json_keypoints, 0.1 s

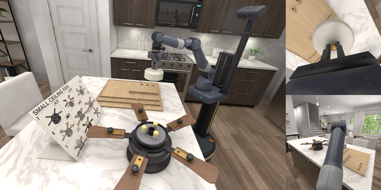R 651 -49 283, -2 1 -100, -53 85 2, 21. Base. Camera 1265 835 614, -45 -76 -47, -88 48 7
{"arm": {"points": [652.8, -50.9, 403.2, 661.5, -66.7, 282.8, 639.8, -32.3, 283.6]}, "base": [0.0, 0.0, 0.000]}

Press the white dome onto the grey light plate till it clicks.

{"arm": {"points": [652.6, -50.9, 403.9, 658.8, -62.5, 283.6, 642.3, -36.5, 284.2]}, "base": [29.8, 59.2, -0.018]}
